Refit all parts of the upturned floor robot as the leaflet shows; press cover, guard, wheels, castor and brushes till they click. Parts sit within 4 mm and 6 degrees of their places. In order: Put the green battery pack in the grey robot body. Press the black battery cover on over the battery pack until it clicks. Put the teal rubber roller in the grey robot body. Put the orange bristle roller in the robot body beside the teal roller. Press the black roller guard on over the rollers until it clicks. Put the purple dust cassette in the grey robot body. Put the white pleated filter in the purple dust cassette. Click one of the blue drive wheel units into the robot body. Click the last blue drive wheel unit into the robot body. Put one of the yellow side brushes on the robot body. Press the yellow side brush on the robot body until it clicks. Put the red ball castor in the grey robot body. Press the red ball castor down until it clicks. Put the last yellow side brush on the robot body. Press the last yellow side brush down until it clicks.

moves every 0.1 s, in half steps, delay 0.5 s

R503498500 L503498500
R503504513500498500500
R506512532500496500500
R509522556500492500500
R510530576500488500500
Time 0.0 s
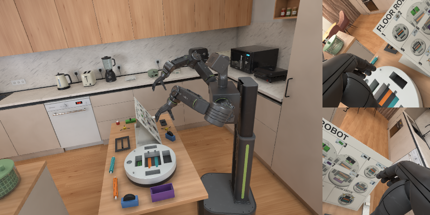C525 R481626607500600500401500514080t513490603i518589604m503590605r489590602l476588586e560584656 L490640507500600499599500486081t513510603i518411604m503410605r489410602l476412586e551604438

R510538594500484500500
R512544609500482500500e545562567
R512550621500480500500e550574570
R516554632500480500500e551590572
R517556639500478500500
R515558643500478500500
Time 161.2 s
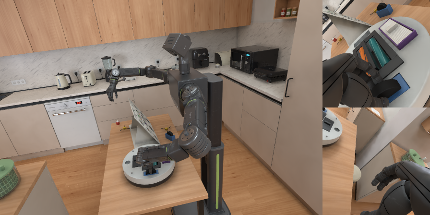C525 R392629588500600500466500406045t513510604i520568605m506568605r492534556l482533550e467594636 L464687451501600501511501401023t512480605i520444605m502444605r491465550l481465544e520607395

L501454502l500501502
hold
hold
L503496500
hold
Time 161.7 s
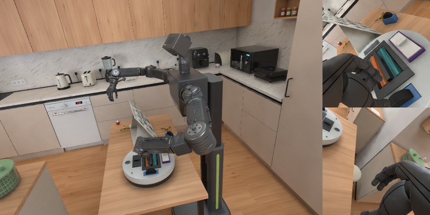C525 R392629588500600500466500406045t513510604i520568605m506568605r492534556l482533550e467594636 L464672451501600501512500401030t512482605i520440605m505439605r492466555l482466548e525602394

hold
B499500499
B494496491
B484489477
B472481460
B462475445
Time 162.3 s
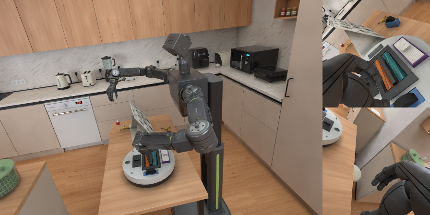C525 R392629588500600500466500406045t513510604i520568605m506568605r492534556l482533550e467594636 L464666451501600501512501401030t512482605i520440605m505439605r492466556l482467550e526601393

B454471434
B449468428
B448468427
B451469431
B457473438
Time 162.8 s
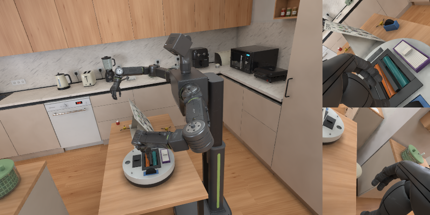C525 R404629604500600501459501409045t513510604i520568605m506568605r492534556l482533550e488594651 L465666463502600501504501400030t512482605i520440605m505439605r492466556l482467550e522601403

B465478450
B476484464
B488492482
hold
hold
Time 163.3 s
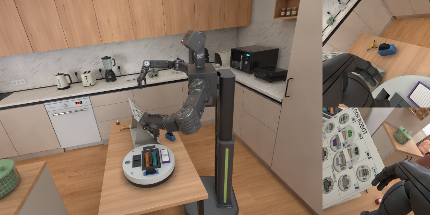C525 R448629652500600500439500421045t513510604i520568605m506568605r492534556l482533550e533594675 L475665500501600500481500402030t512482605i520440605m505439605r492466556l482467550e516601425

hold
hold
hold
hold
hold
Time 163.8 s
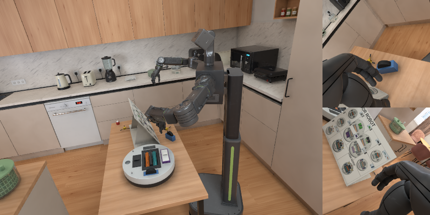C525 R472629669500600500431500428045t513510604i520568605m506568605r492534556l482533550e558594683 L482666515501600500470500405030t512482605i520440605m505439605r492466556l482467550e515601437

hold
L503508513500506500500
L512514532500514500500
L520522554500522500500
L523526567501526502500
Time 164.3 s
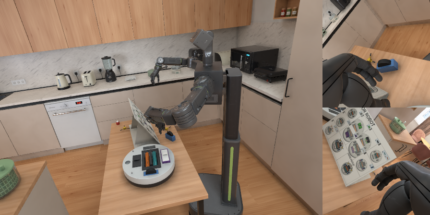C525 R472628669500600500431500428045t513510604i520568605m506568605r492534556l482533550e559594683 L482666515501600500470500404030t512482605i520440605m505439605r492466556l482467550e515601437

L527532580501532502500
L530538590501536502500
L534544600501540502500
L535546607501542502500e412544594
L535546607501542502500
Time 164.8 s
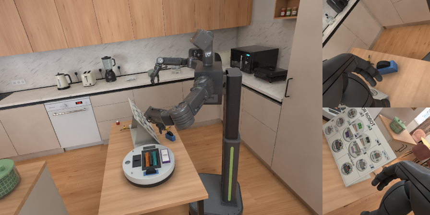C525 R471629669500600500431500428045t513510604i520568605m506568605r492534556l482533550e558594683 L483668518502600500465501406030t512482605i520440605m505439605r492466556l482467550e511603439

L535542602501540502500
L530538590500538503500
L528534579501532502500
L521536558501526502500
L517538541501518502500
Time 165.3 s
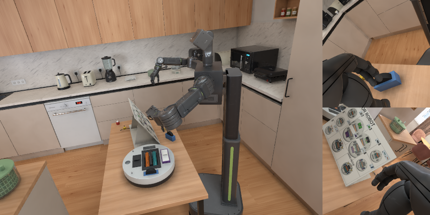C525 R471629669500600500431500428045t513510604i520568605m506568605r492534556l482533550e559594683 L488676538501600500442501418030t512482605i520440605m505439605r492466556l482467550e494612455

L510530523
hold
hold
L502502499500500500500
hold
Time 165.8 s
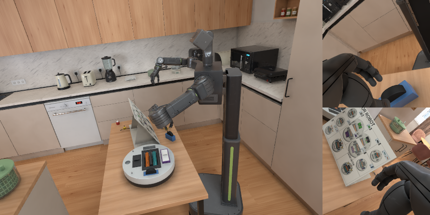C525 R471629669500600500431500428045t513510604i520568605m506568605r492534556l482533550e559594683 L493683553500600500426500432030t512482605i520440605m505439605r492466556l482467550e486618469

hold
L500516497
L502532496500498500500
L502544496
L502544496t500497500i500502500m500502500
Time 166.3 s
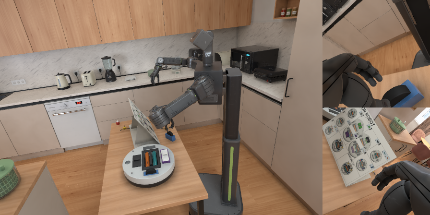C525 R471629669500600500431500428045t513510604i520568605m506568605r492534556l482533550e559594683 L494687556500600500423500436030t512482605i520440605m505439605r492466556l482467550e484620473

L502540496t500495500i500504500m500504500
L502534496t500495500i500504500m500504500
Lt500495500i500504500m500504500
L502512499t500496500i500505500m500504500
Lt500496500m501504500e495496504
Lt501500500i500505500m501505500
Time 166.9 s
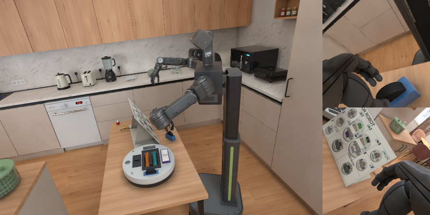C525 R471629669500600500431500428045t513510604i520568605m506568605r492534556l482533550e559594683 L494692556500600500424500435030t512482605i520440605m505439605r492466556l482467550e485623474

Lt500501500i500503500m500505500
Lt500498500i500501500m499500500
Lt500491498i499502499m500501499r500500499l501500499
Lt501487496i499504498m500503498r500500497l501500498
Lt501486496i499505498m500505498
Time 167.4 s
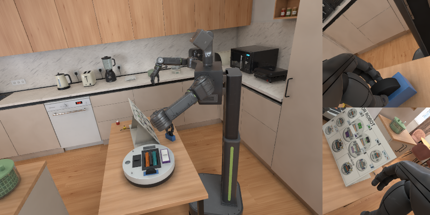C525 R471629669500600500431500428045t513510604i520568605m506568605r492534556l482533550e559594683 L494696556500600500424500435016t513475605i520447605m505446605r492466556l482467550e485625475

Lt501488496i499506498l501500498
L500490494500496500500m500506498r500500498l501500498
L498472486500492500500r500500498
L491456471500484500500r500500498l500500498
L486450456501476502500
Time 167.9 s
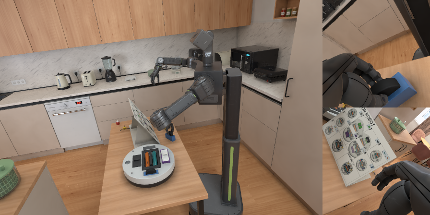C525 R471629669500600500431500428045t513510604i520568605m506568605r492534556l482533550e559594683 L494696556500600500424500435014t513474604i520448605m505447605r492466554l482467549e485625475

L477450440500468500500r500500498l500500498
L473454426500460500500
L465452411500454500500r500500498
L459446398500450500500
L451440389500446500500
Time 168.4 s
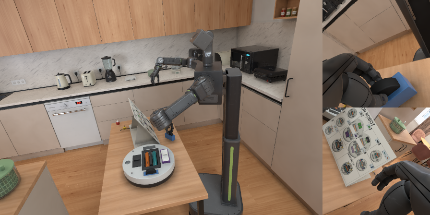C525 R471629669500600500431500428045t513510604i520568605m506568605r492534556l482533550e559594683 L493694554500600500426500433014t512474604i520448605m506447605r492466551l483467546e486623473

L442436387499446498500
L428438393497444500500e569442427
L419446403497446500500
L412460417499446498500
L413474427500448500500
